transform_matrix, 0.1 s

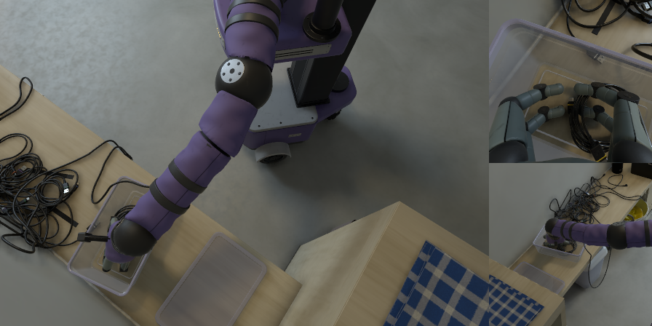R 512 535 13, 48 -9 -87, -18 -98 1, 13, tips 18 -16 130, 18 13 129, -18 18 129, -18 -17 129. Camera 215 653 787, -7 -34 -94, -99 17 1
matrix: 0.859 -0.178 0.481 0.512 -0.153 -0.984 -0.092 0.535 0.489 0.005 -0.872 0.013; gripper: 0.013; thumb: 0.018 -0.016 0.130; index: 0.018 0.013 0.129; middle: -0.018 0.018 0.129; ring: -0.018 -0.017 0.129

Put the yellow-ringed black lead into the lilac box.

matrix: 0.859 -0.177 0.481 0.513 -0.153 -0.984 -0.090 0.535 0.489 0.004 -0.872 0.014; gripper: 0.043; thumb: 0.018 -0.030 0.131; index: 0.018 0.029 0.131; middle: -0.018 0.031 0.130; ring: -0.018 -0.031 0.131
